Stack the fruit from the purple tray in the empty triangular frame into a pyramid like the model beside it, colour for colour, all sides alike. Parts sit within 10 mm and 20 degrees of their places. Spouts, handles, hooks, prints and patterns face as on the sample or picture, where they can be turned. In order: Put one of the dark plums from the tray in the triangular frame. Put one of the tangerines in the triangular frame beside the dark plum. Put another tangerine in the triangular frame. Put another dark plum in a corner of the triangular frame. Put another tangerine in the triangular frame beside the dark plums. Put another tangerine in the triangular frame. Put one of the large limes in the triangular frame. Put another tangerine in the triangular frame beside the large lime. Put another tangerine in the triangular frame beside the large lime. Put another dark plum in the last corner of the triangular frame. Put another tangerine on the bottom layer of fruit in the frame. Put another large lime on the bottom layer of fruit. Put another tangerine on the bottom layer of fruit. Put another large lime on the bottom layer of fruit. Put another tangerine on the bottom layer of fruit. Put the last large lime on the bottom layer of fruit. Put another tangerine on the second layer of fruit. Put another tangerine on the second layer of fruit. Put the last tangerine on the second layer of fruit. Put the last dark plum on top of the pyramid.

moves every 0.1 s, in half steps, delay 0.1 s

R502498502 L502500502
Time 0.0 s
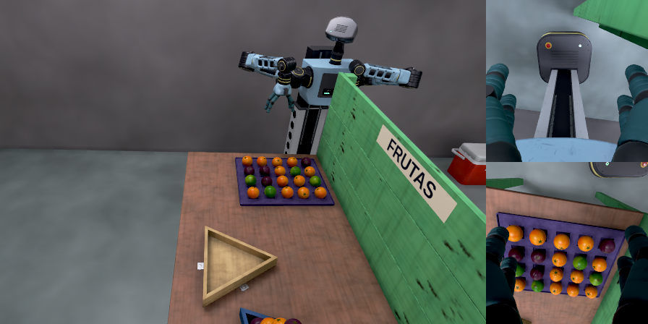C536 R559659597500600500597500524111t519434631i519566631m481566631r481434631e517623658 L649662616500600500403500476112t519566631i519434631m481434631r481566631e724617624

B498499502
B491496505
B482493511
B473489517
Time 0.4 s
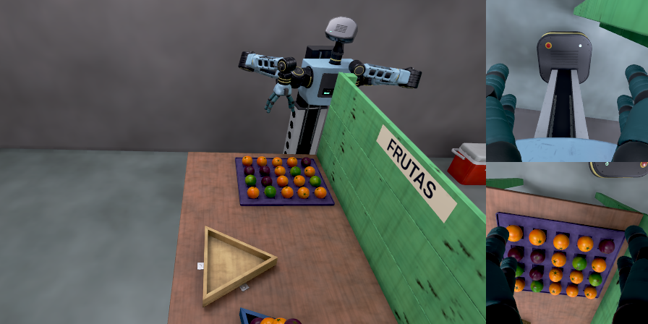C536 R558659598500600501597500526111t519434631i519566631m481566631r481434631e515623660 L648662619500600501403500474112t519566631i519434631m481434631r481566631e723617628

B465485522
B458481526
B451479531
B446477534
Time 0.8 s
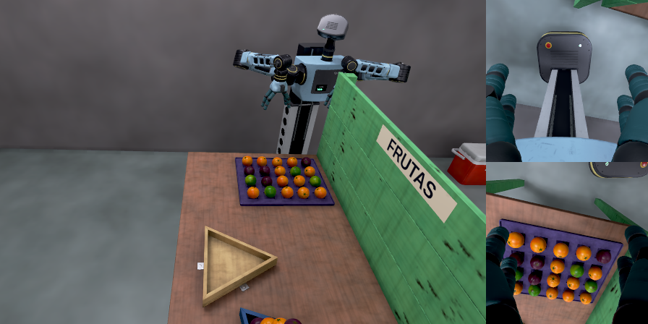C536 R552659609500600500594500534111t519434631i519566631m481566631r481434631e506623665 L640662638500600500406500466112t519566631i519434631m481434631r481566631e715617650

B442474537
B439472539
B436472540
B436472541
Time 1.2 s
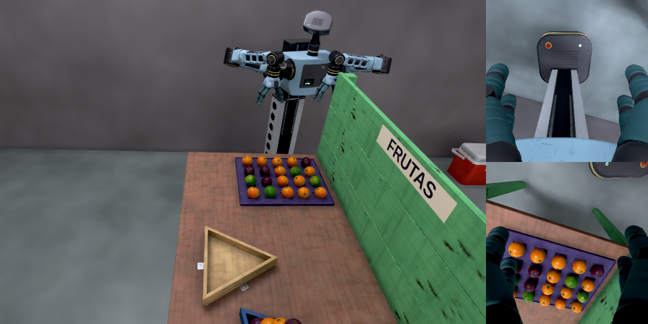C536 R543659623500600500589500545111t519434631i519566631m481566631r481434631e491623672 L627662661500600500411500455112t519566631i519434631m481434631r481566631e701617681

B437472540
B439472539
B442474537
B446476535
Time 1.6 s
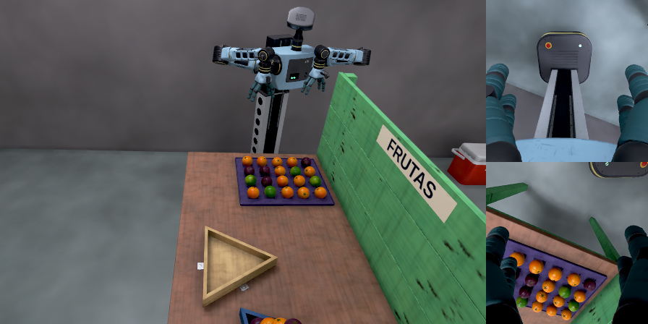C536 R533659634500600500584500555111t519434631i519566631m481566631r481434631e475623677 L612662682500600500417500445112t519566631i519434631m481434631r481566631e683617711

B451479531
B458482526
B465485522
B473489517
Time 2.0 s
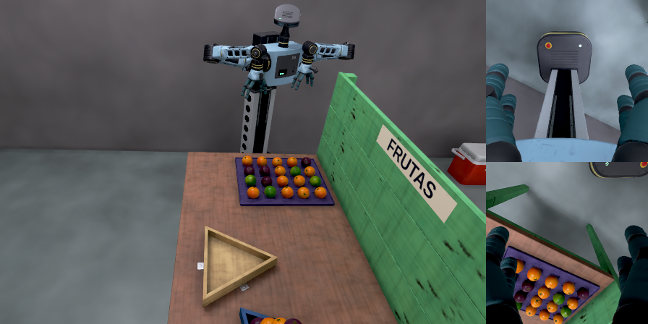C536 R526659641500600500580500561111t519434631i519566631m481566631r481434631e464623680 L601662695500600500420500439112t519566631i519434631m481434631r481566631e668617731

B482492512
R504500500 L504500500 B491496506
B497498501
B500497499
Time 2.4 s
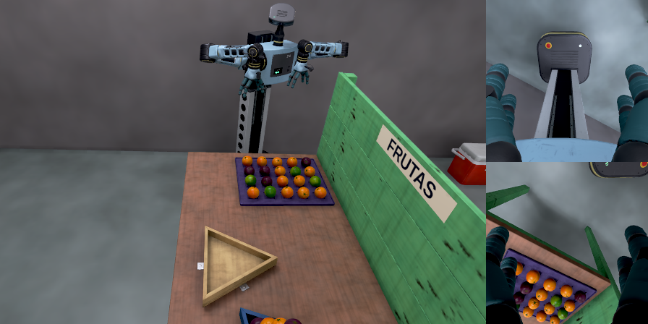C536 R524659643500600500578500562111t519434631i519566631m481566631r481434631e461623680 L598662698500600500422500438112t519566631i519434631m481434631r481566631e664617736

B501493499
B500489499
B500485498
B500481497
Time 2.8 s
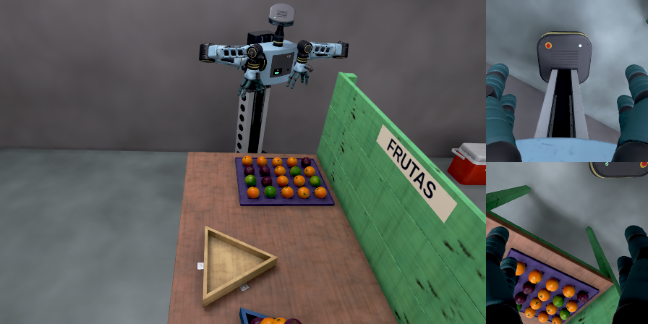C536 R521659640500600500579500562111t519434631i519566631m481566631r481434631e457623678 L595662695500600500422500438112t519566631i519434631m481434631r481566631e660617733

B500477496
B499474496
B499471496
B500468495
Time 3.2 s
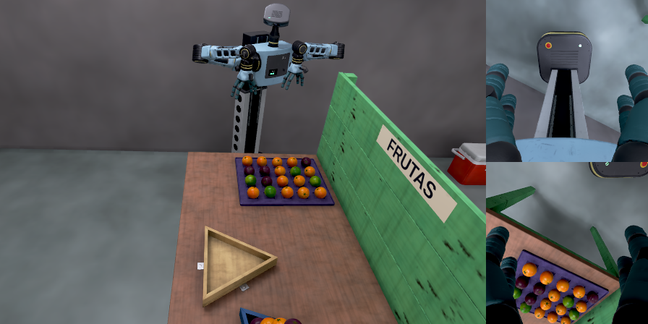C536 R511659634500600500579500561111t519434631i519566631m481566631r481434631e448623673 L586662688500600500421500439112t519566631i519434631m481434631r481566631e652617725

B500464495
B500461494
B500458494
B500455493
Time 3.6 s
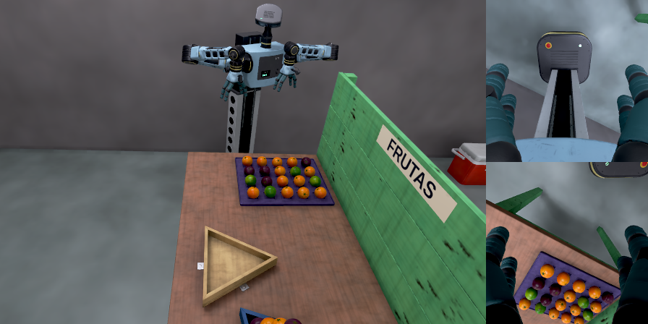C536 R496659625500600500580500560111t519434631i519566631m481566631r481434631e433623665 L572662677500600500420500440112t519566631i519434631m481434631r481566631e638617713

B500452493
B500450492
B500447492
B499445492
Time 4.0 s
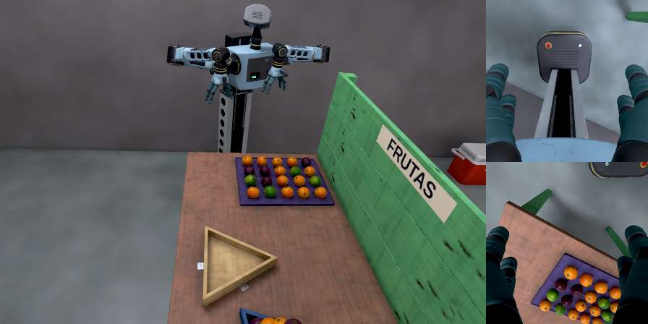C536 R473659611500600500582500558111t519434631i519566631m481566631r481434631e415623654 L550662662500600500418500442112t519566631i519434631m481434631r481566631e620617698

B499443492
B499441491
B500439491
B500438491
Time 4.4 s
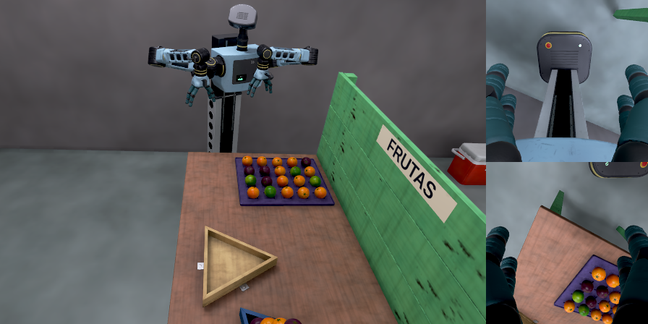C536 R452659600500600500583500556111t519434631i519566631m481566631r481434631e392623643 L530662648500600500417500444112t519566631i519434631m481434631r481566631e599617681

B500437491
B499436490
B499435490
B499434490
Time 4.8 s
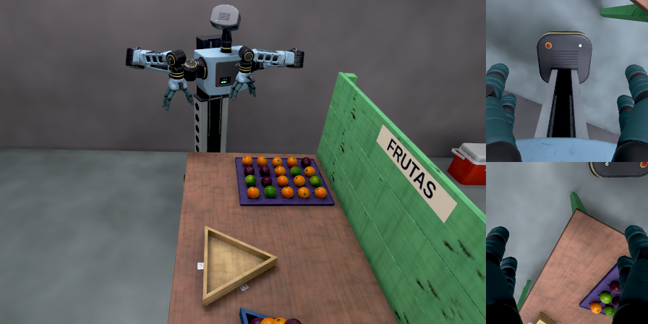C536 R426659586500600500585500553111t519434631i519566631m481566631r481434631e367623631 L506662632500600500415500447112t519566631i519434631m481434631r481566631e575617663

B499433490
B500433490
B500433490
B500433490
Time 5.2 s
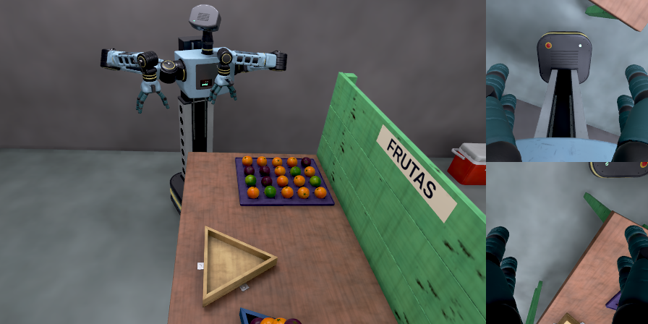C536 R398659572500600500586500551111t519434631i519566631m481566631r481434631e341623619 L479662616500600500414500449112t519566631i519434631m481434631r481566631e549617645

B499434490
B499434490
B499435490
B500436491
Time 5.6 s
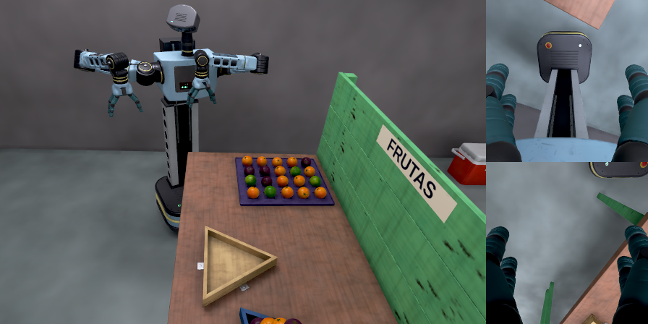C536 R367659558500600500588500548111t519434631i519566631m481566631r481434631e314623608 L449662600500600500412500452112t519566631i519434631m481434631r481566631e524617628

B500437491
B500438491
B499440491
B499442491
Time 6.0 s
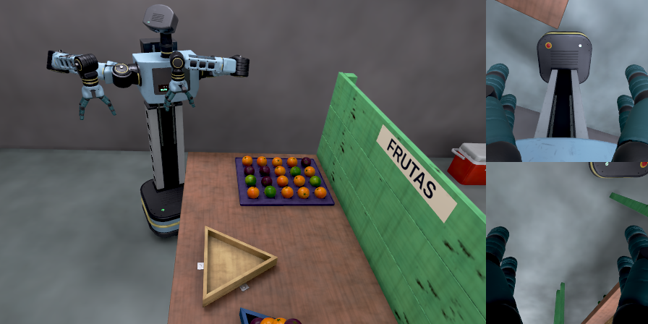C536 R344659548500600500589500546111t519434631i519566631m481566631r481434631e289623598 L427662588500600500411500454112t519566631i519434631m481434631r481566631e499617613

B499444491
B500447492
B500449493
B500451493
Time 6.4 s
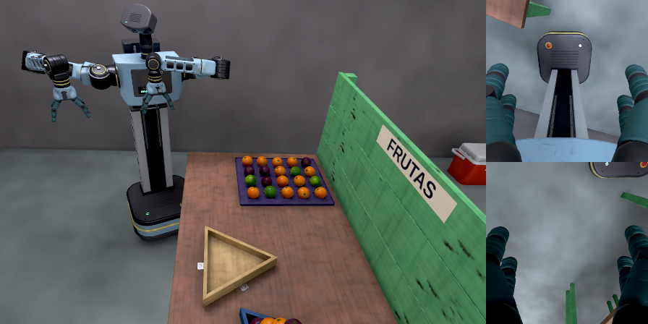C536 R318659539500600500590500543111t519434631i519566631m481566631r481434631e267623590 L403662576500600500410500456112t519566631i519434631m481434631r481566631e478617600

B500453493
B500456493
B500460494
B499463494
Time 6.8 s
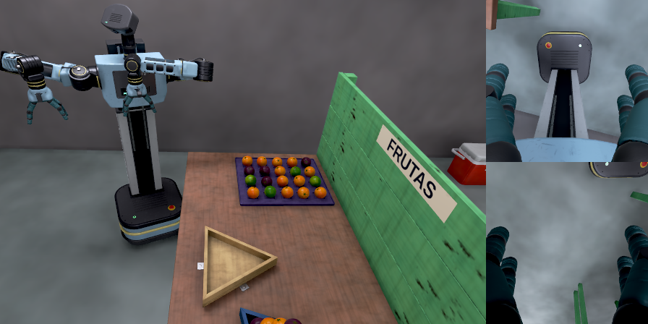C536 R301659532500600500591500542111t519434631i519566631m481566631r481434631e249623585 L386662568500600500409500458112t519566631i519434631m481434631r481566631e459617590

B500466495
B500469496
B500472496
B500476496
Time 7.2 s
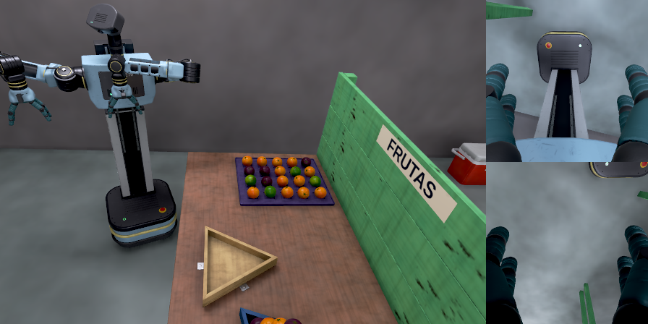C536 R286659527500600500591500540111t519434631i519566631m481566631r481434631e236623581 L372662562500600500409500459112t519566631i519434631m481434631r481566631e446617583

B500479497
B500483498
B500487498
B500491498
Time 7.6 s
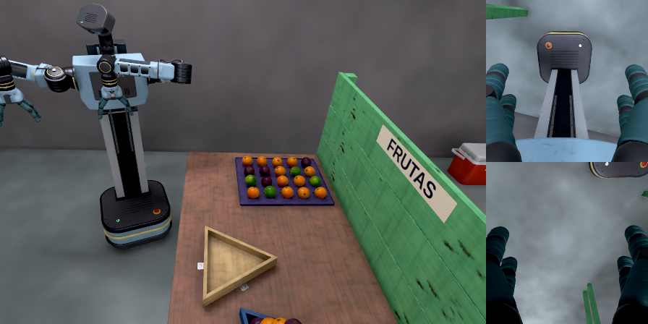C536 R280659525500600500592500540111t519434631i519566631m481566631r481434631e229623578 L366662559500600500408500460112t519566631i519434631m481434631r481566631e439617579

B500494499
hold
B503499501
B508500502
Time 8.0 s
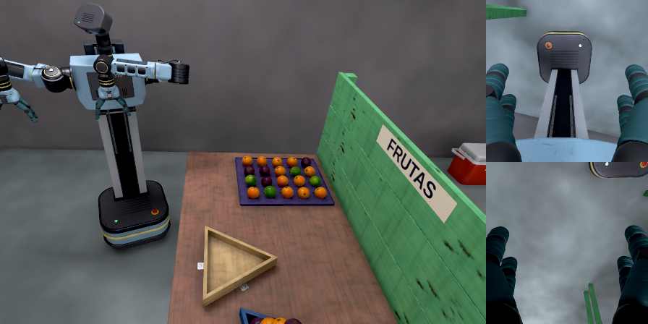C536 R279659524500600500592500540111t519434631i519566631m481566631r481434631e227623577 L364662558500600500408500460112t519566631i519434631m481434631r481566631e438617578

B513499504
B519498506
B524498507
B529498509
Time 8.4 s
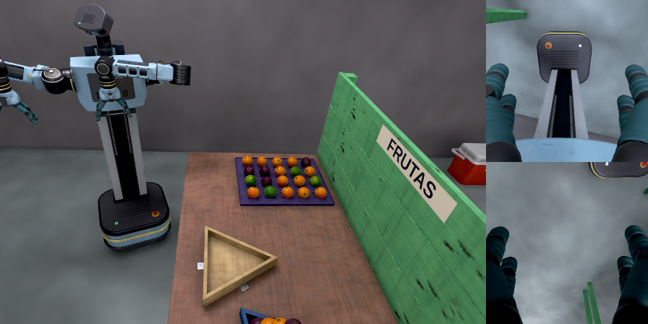C536 R283659515500600500591500541111t519434631i519566631m481566631r481434631e230623569 L368662550500600500409500458112t519566631i519434631m481434631r481566631e441617572

B534497510
B539496512
B543496513
B546497514
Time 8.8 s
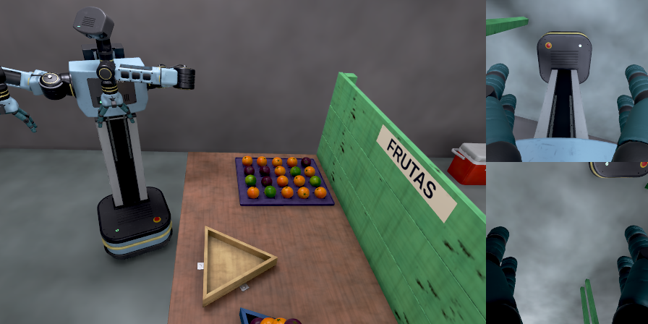C536 R292659499500600500590500544111t519434631i519566631m481566631r481434631e238623549 L376662537500600500410500456112t519566631i519434631m481434631r481566631e448617560

B550496514
B554496516
B557496517
B559496518
